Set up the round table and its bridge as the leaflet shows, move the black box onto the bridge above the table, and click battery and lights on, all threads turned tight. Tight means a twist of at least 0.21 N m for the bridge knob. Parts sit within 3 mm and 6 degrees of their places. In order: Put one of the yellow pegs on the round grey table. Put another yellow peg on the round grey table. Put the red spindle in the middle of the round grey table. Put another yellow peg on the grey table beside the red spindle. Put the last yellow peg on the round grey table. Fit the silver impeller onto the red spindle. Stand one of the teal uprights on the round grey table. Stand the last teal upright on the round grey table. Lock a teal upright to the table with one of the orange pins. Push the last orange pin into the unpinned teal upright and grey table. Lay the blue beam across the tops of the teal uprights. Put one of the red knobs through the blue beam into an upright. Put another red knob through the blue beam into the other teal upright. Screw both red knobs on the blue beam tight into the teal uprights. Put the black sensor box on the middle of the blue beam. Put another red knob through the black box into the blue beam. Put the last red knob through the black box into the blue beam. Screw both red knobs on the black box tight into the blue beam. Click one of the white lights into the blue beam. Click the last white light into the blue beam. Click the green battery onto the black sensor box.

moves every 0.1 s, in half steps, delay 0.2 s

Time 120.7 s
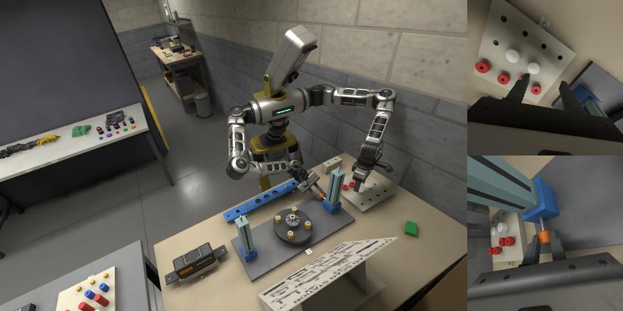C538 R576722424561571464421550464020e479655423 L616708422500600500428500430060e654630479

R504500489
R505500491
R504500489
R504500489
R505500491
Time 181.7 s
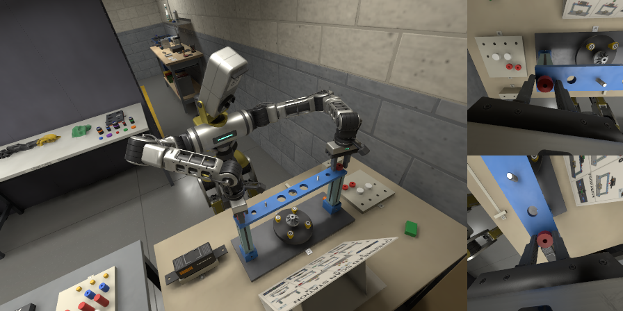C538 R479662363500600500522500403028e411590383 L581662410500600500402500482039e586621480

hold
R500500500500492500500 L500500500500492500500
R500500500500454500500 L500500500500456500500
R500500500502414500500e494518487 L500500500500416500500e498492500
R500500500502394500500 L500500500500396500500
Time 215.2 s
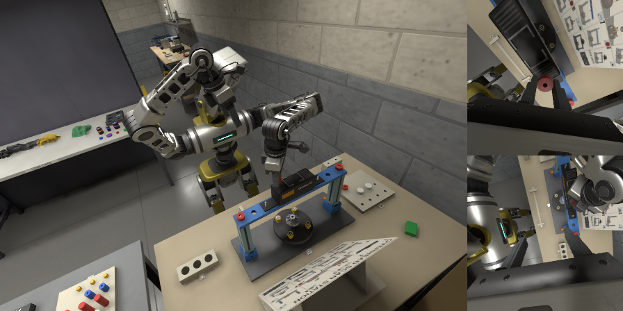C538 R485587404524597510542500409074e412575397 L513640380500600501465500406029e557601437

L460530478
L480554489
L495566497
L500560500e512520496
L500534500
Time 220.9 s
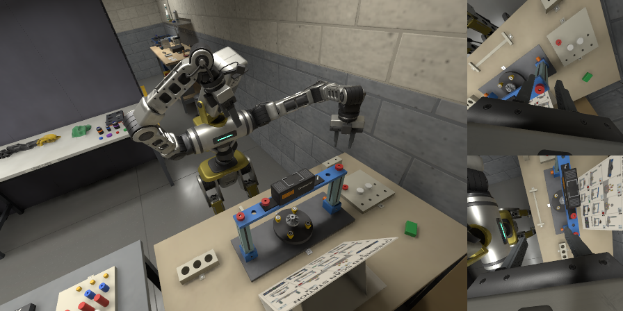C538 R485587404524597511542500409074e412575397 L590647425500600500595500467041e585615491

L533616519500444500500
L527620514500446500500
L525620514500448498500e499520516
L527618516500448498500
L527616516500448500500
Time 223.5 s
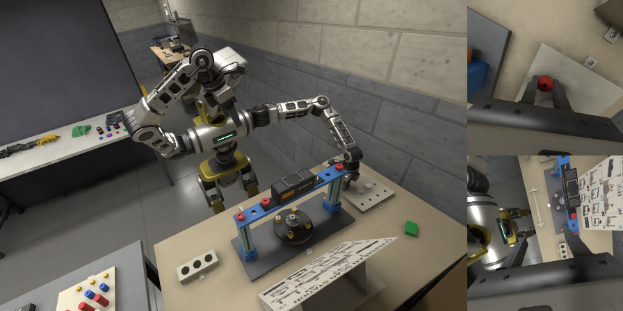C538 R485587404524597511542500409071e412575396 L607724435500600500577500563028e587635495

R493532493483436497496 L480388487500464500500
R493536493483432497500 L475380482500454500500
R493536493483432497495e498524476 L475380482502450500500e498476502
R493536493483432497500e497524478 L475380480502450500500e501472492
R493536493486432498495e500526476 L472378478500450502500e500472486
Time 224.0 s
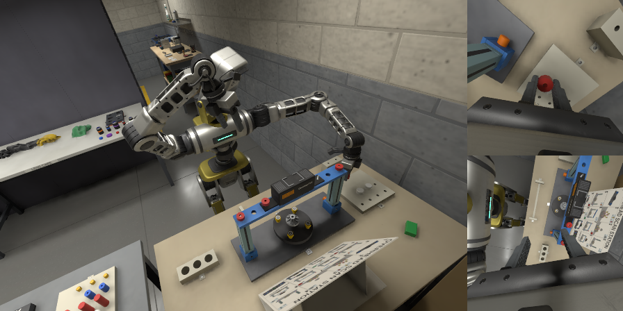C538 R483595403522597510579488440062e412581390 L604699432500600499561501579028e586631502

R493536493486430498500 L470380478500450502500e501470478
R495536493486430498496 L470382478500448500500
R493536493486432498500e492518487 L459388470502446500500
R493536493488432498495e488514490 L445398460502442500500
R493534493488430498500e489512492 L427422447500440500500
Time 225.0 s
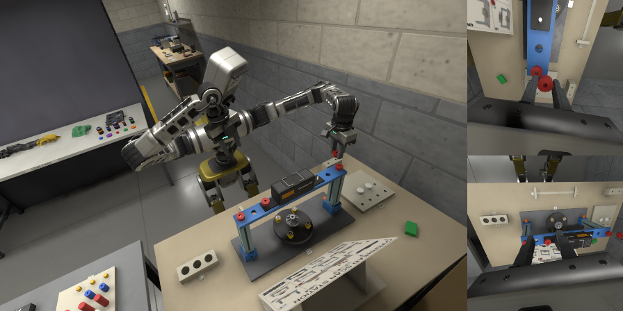C538 R480614399515599507576484563043e410593381 L576648412501600500465500594028e584611481

R516524483490430500500e513510494 L441530457498470500500
R517524481490430500500e514506496 L477546483500488500500
R519524481490430500500e515508496 L498534498
R521522480490430500500e521518491
R519524479492430499500e519514493
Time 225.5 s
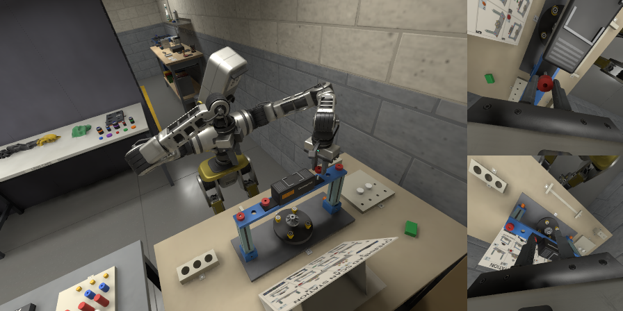C538 R484622394511599505515493599039e413596379 L557654399500600501437500578028e580607467

R519524479492430499500e514506498
R519524481492428499500e517512495
R519522481492428499500e521518493
R519522479492430501500e516506499 L500500500500498500500
R519524479492430501500e518502501
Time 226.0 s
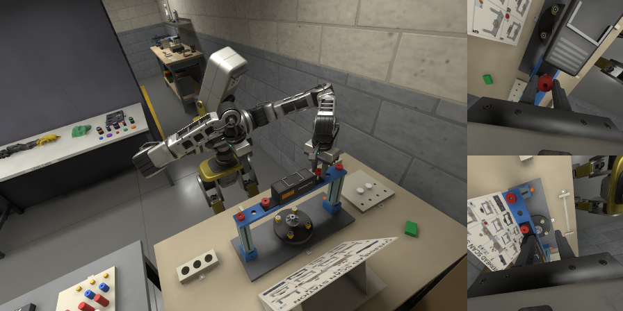C538 R489627389509600504457500590039e417598378 L557654399500600500437500578028e580607467

R519522479494430501500e520512497 L500500500
R519524479494430501500e523522492
R519524479494428501500e520512497
R519524481496428501500e516502501
R517522481496430501500e518508501
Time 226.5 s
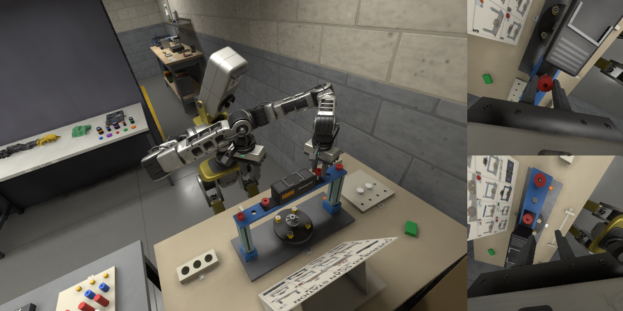C538 R494634383505600503411503545039e423602377 L557654399500600500436500577028e580607467

R519522479496430501500e522516499
R519524479496428503500e524520498
R519524479496428503500e524520498
R519526481496430503500e524520498
R517530481496436503500e518522497
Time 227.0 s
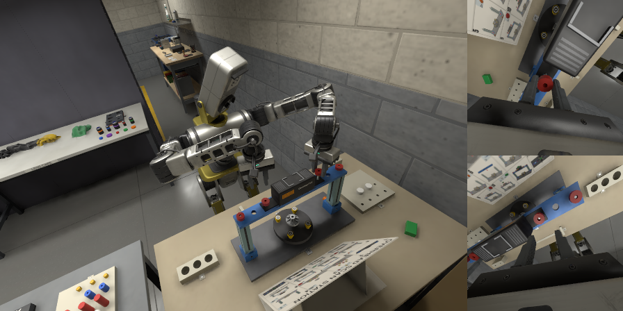C538 R499640378502600502402502480039e429605377 L557655399500600500436500577028e580607467

R510544488498458500500e509526493
R503552495500482500500e496526490
R500536498
R500512500
hold
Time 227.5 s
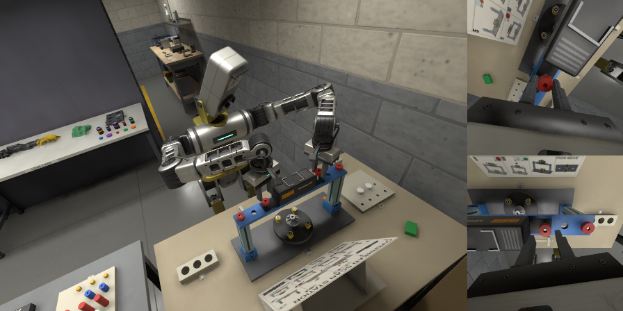C538 R503651374500600500421500439039e432612375 L557655399500600500436500577028e580607467

R500500500
hold
L500504502
L500508502498500500500
L500510502
L500510500
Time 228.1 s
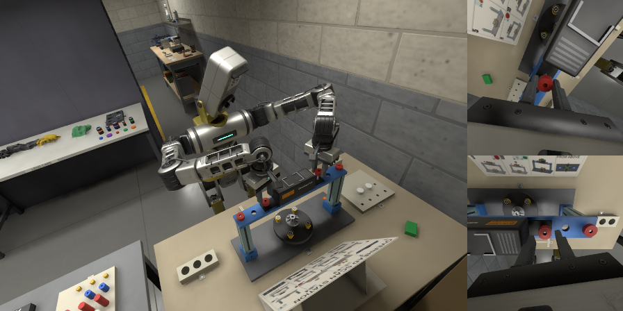C538 R503652374500600500421500439039e432612375 L557655399500600500436500577028e580607467

L500510500
L500512500
L500512500
L500510500
L500510500
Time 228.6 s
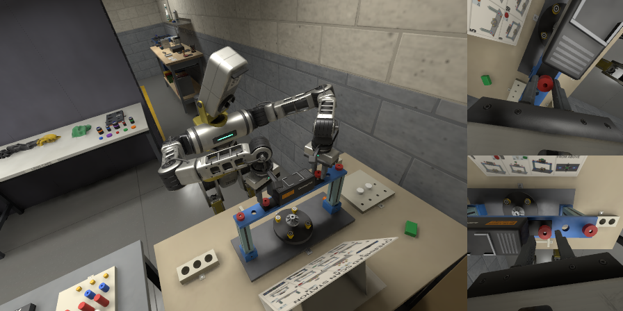C538 R503652374500600500421500439039e432612375 L557658399500600499436501577028e581609467

L500510500
hold
hold
R502518500
R500534502
R500538500
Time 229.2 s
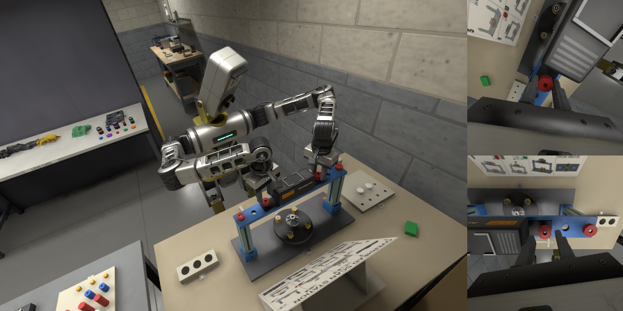C538 R503652374500600500421500439039e432612375 L557660399500600499436501577028e581610467

R500534500
R500520500
hold
hold
R502500500500500500481
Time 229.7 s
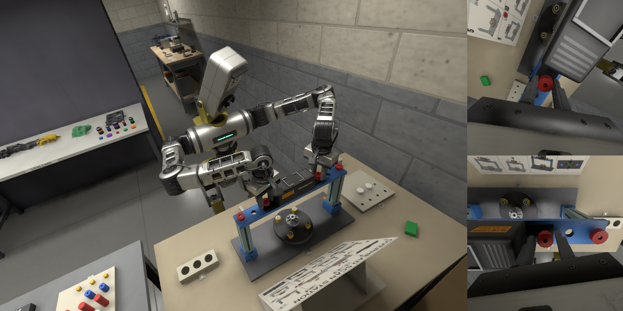C538 R503660374500600500421500439039e431617374 L557660399500600499436501577028e581610467

hold
hold
hold
R500500500500506500500 L500504500500508500500
R500500500500540500500 L500504500502544500500
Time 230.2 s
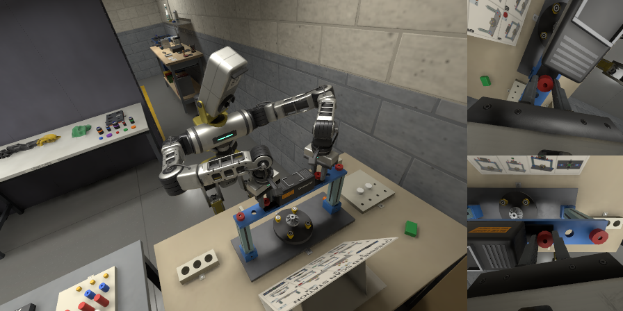C538 R503660374500600500421500439029e431617374 L557660399500600499436501577028e581610467

R500500500500576500500e498490502 L500502500502584500500
R500500500500594500500 L500502500500602500500e502506500
R500500500500596500500 L500502502500606500500
R500500500500596500500 L500502502502606500500
R500500500500596502500e501488504 L500502500502606500500e502508498
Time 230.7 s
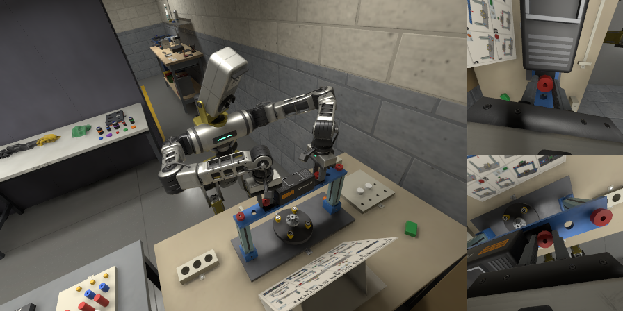C538 R503660374500600500402500481029e431615374 L557660399500600499482501598028e581611467

R500500500500596502500 L500502500500606500500
R500500500500596500500 L500502502500606500500
R500500500500596502500 L500502502500606500500e502508500
R500500500500598502500e501484506 L500502502500606500500
R500500500500598502500 L500502502500606500500
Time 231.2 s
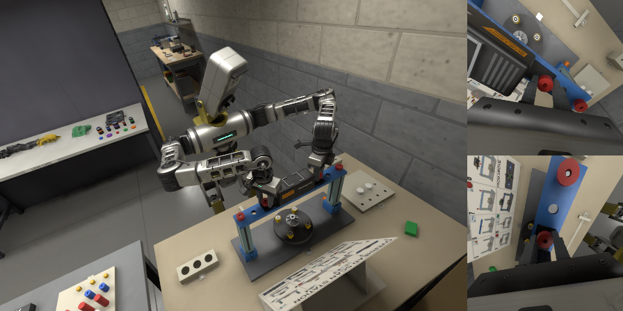C538 R503660374501600500424500565029e431613375 L557660399500600500572500569028e582614466

R500500500500596502500 L500502502500606500500
R500500500500596502500 L500502502500606500500e502506500
R500500500500596502500 L500502502500606500500
R500500500500596500500e499482506 L500502502500606500500
R500500500500596500500 L502502502502604500500
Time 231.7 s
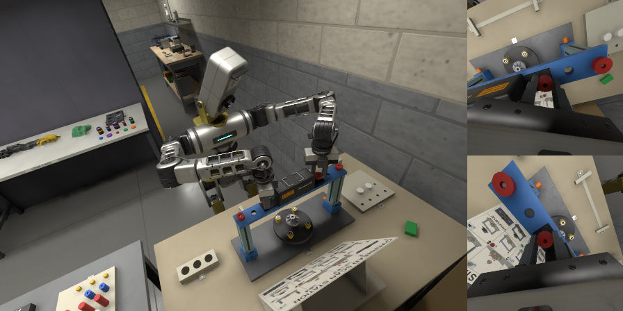C538 R503660374500600500503500600029e431609376 L557660399500600500598500478028e582616466

R500500500500596500500 L502502502502604500500e500502498
R500500500500598500500 L502502502500606500500
R500500500500598500500 L502502502500606500500
R500500500500596502500e501482508 L502502502500606500500
R500500500500596502500 L502502502500606500500
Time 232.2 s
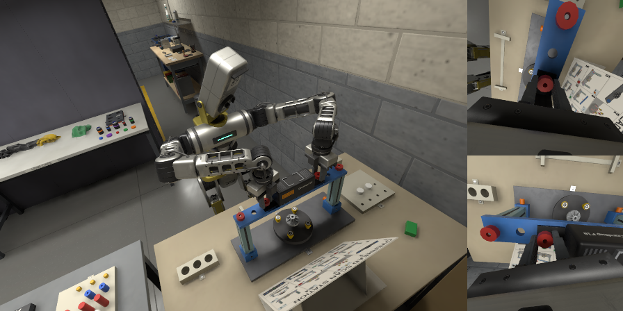C538 R503660374500600500580500560029e430606377 L557660399500600500536500407028e582617466

R500500500500596500500 L502502502500606500500e500504498
R500500500500596500500e502480510 L502502500500606500500
R500500500500596502500 L502502500500604500500
R500500500500596502500 L502502500500604500500
R500500500500596502500e504480512 L502502500500606500500
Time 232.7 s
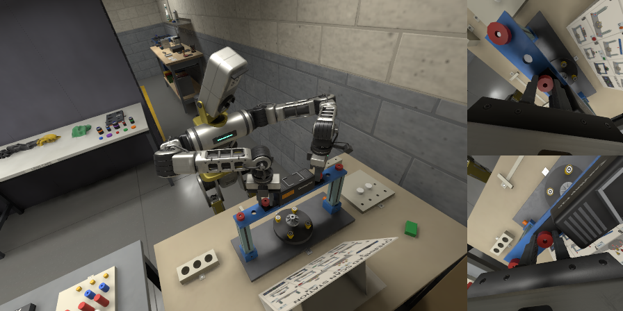C538 R503660374500600500594500466029e431600380 L557660399500600500435500424028e583619465

R500500500500596502500 L502502500500606500500
R500500500500590502500 L502502502500598500500e500502500
R500500500500558502500 L500502500500562500500
L500502500500524500500
hold
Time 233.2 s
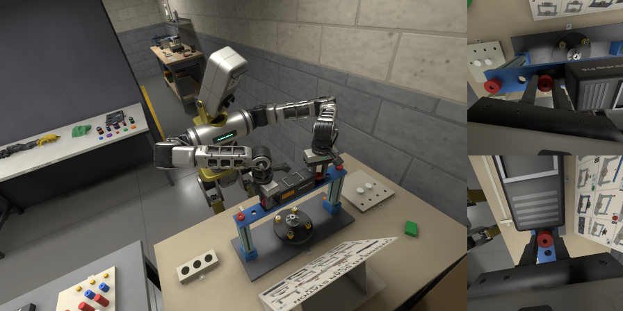C538 R503660374501600500543500409029e431596382 L557660399500600500400500500028e583621465

hold
R500500500500500500510 L500502500500498500511
hold
hold
L500500500500500500500
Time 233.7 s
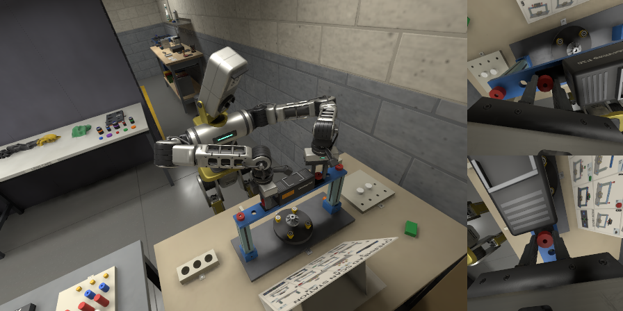C538 R503660374501600500534499406039e431596382 L557660399500600500401500510039e583621465

R500500502500492502500 L500500500500494500500
R500500500500454500500 L500500500500456500500
R500500500500414500500e496514490 L500500500500414500500
R500502500500394500500 L500500500500396500500
R500500500500390500500 L500498500500392500500e498488500
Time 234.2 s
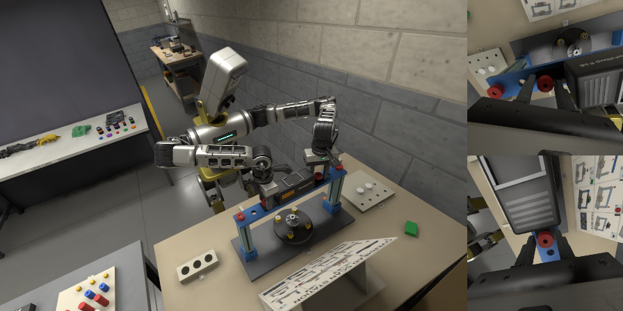C538 R503660374500600500547500412039e431597382 L557660399500600500400500497039e583621465

R500500500502390500500 L500500500500392500500
R500500500500390500500e499516492 L500500500500392500500
R500502500500388500500 L500500500500392500500
R500500500500388500500 L500500500500392500500
R500500500500390500500e499518492 L500500500502392500500e498490500
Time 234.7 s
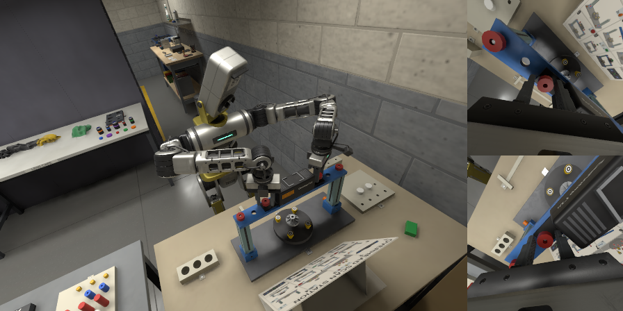C538 R503660374500600500600500492039e431602379 L557660399500600500448500415039e583619465

R500500500500390500500 L500500500502392500500
R500500500500390500500e501514494 L500498500500392500500
R500502498500390500500 L500500500500392500500
R500500500500390500500 L500500500500392500500
R500500502500390500500e501514496 L500502500500392500500e498490502
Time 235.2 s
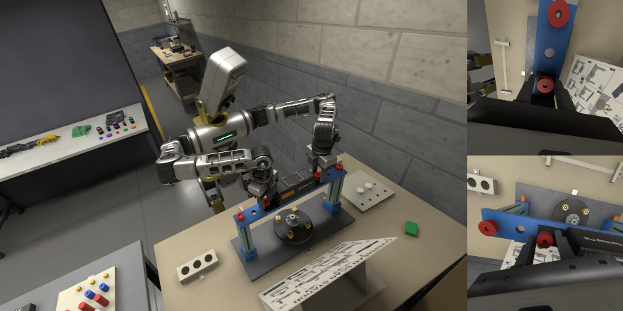C538 R503660374500600500558500581039e430607376 L557660399500600500544500410039e582617466

R500500500500390500500 L500500500500392500500
R500500500500390500500e502510498 L500500500500392500500
R500500498500390500500 L500500498500392500500
R500498500500388500500 L500500500500392500500e498490502
R500500500500388500500 L498500500500392500500
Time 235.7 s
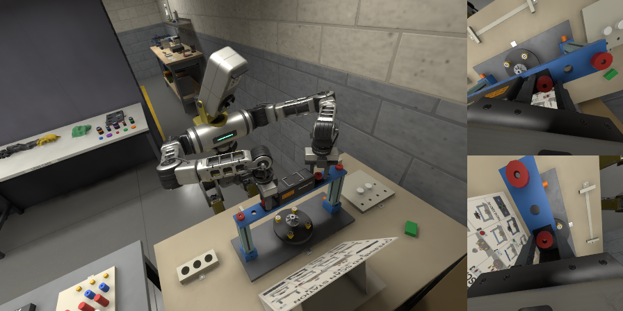C538 R503660374500600500461500592039e431611375 L557660399500600500599500489039e582615466

R500502500500390500500e502510498 L500500500500392500500
R500502500500390500500 L500500500502392500500
R500500500500390500500 L500500500500392500500e496488501
R500500500500390500500 L500500500500392500500
R500500500500390500500e500508498 L500500500500392500500
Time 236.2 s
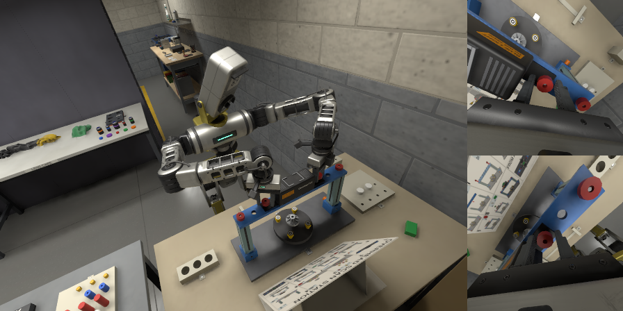C538 R503660374500600500401500514039e431614374 L557660399500600500562500578039e582614466

R500500500500390500500 L500500500500392500500
R500500500500396500500 L500500500500400500500
R500500500500434500500 L500500500500438500500
L500500500500478500500
L500500500
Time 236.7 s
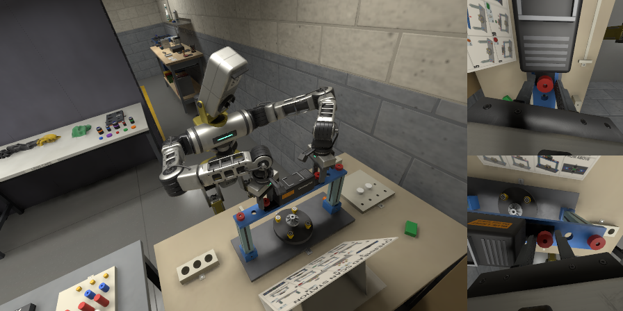C538 R503660374500600500436500423039e432618374 L557660399500600500470500595039e581611467

R500500500502500500481 L500500500500500500481
hold
R500500500500500500500
hold
R500500500500508500500e498492502 L500500500500508500500e498494500
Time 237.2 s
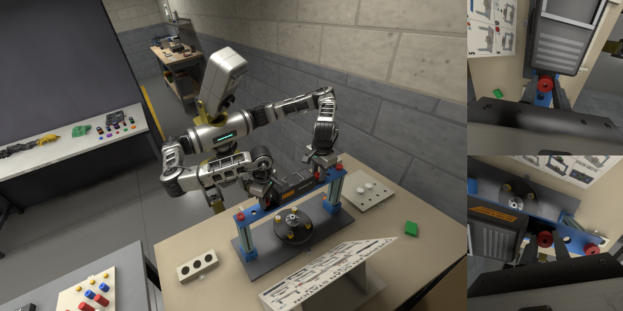C538 R503660374500600500444500417029e432618373 L557660399500600500460500592028e581611467

R500500500500546500500e498488502 L500500500500544500500e498496500
R500500500500588500500 L500500500500584500500
R500500500500606500500 L500500500500604500500
R500500500498610500500e500488502 L500500500500608500500
R500500500500610502500 L500500500500608500500
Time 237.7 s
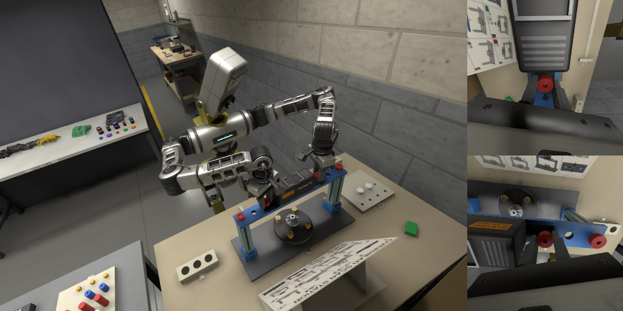C538 R503660374500600500420500440029e431617374 L557660399500600500491500600028e581611467

R500500500500610502500 L500500500500608500500e502506500
R500500500500610502500 L500500500500608500500
R500500500500612502500e501486504 L500500500500608500500
R500500500500612502500 L500500500500608502500
R500500500500610502500e501484506 L500500500500608502500e502504500
